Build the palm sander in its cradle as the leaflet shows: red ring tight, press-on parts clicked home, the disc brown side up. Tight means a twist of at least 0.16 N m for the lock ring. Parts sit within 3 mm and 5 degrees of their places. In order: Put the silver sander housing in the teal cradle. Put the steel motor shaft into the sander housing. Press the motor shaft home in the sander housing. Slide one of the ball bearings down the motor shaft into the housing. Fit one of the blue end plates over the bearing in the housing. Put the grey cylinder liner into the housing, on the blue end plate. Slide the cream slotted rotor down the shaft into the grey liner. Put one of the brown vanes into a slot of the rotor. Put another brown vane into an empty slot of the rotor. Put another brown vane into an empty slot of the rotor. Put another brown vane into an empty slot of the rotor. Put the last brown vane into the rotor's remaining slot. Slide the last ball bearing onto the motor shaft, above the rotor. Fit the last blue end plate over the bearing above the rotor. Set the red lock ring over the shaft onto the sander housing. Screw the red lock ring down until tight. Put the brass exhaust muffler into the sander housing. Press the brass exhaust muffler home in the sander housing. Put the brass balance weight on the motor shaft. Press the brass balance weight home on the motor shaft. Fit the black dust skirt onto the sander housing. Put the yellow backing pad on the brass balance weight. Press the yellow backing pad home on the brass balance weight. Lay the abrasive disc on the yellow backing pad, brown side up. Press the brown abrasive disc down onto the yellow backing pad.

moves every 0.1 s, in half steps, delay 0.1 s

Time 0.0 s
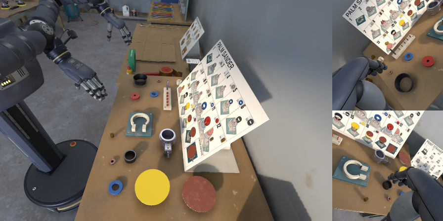C545 R438604378500600500596500470096t515488623i521606624m504606625r487607622l472604602e401556305 L444598481500600500404500530096t515512623i521394624m504394625r487393622l472396602e351561526

hold
B504500501
B515500505
B530500510
B543501514
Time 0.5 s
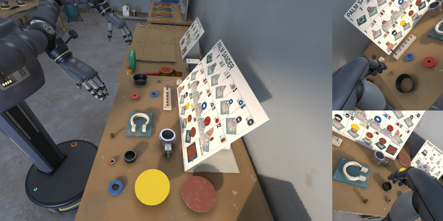C545 R443603378501600500596499472096t515488623i521606624m504606625r487607622l472604602e408556304 L447597482501600500404501528096t515512623i521394624m504394625r487393622l472396602e355561524

B553501517
B558501518
B558501518
B554501518
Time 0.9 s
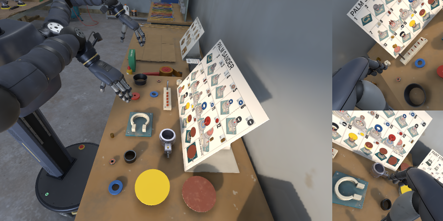C545 R472604377500600500597500478096t515488623i521606624m504606625r487607622l472604602e436556302 L470598481500600500403500522096t515512623i521394624m504394625r487393622l472396602e371561519

B546501515
B534500510
B519500505
hold
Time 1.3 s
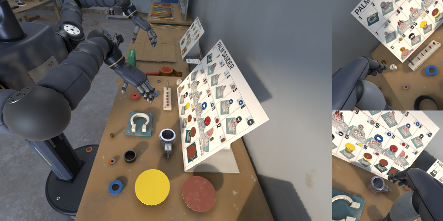C545 R485605378499600500598501480096t515488623i521606624m504606625r487607622l472604602e454556301 L481598481499600500402499520096t515512623i521394624m504394625r487393622l472396602e382561516

hold
hold
hold
hold
